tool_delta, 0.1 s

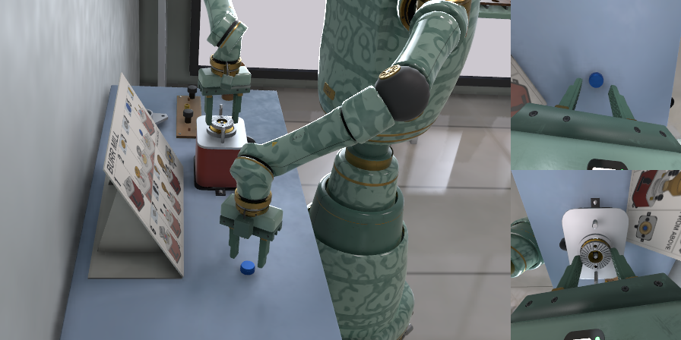R -16 746 1385, 0 100 0, -95 0 -30, 53. L 57 858 1028, 1 100 0, 91 -1 -42, 49. Base. Camera 1677, 4 54 84, 100 -8 0

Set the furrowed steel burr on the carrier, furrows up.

R499499500500500500490 L500500500 B500500500
